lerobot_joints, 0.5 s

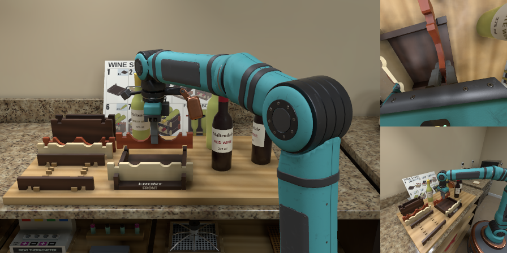R joints -23 2 94 0 84 124, 634 243 992, 0 0 -100, 98 -19 0, 12. Camera -464 342 1450, 92 -17 -36, -19 -98 0
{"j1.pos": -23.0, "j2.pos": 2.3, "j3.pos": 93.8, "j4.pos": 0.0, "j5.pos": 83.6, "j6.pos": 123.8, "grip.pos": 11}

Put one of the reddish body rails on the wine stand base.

{"j1.pos": -22.9, "j2.pos": 2.3, "j3.pos": 95.2, "j4.pos": 0.0, "j5.pos": 82.2, "j6.pos": 123.7, "grip.pos": 0}
